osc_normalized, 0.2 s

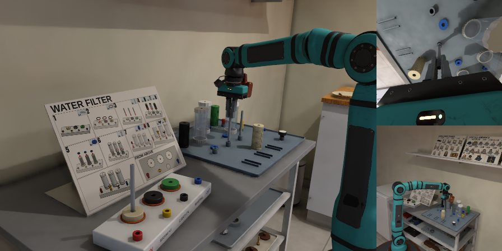R 585 -245 140, 0 0 -100, 100 0 0, 9. Camera 10 891 461, 54 -79 -28, -82 -57 4

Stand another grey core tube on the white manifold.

[-0.001, 0.000, 0.051, 0.000, 0.000, 0.000, 0.87]
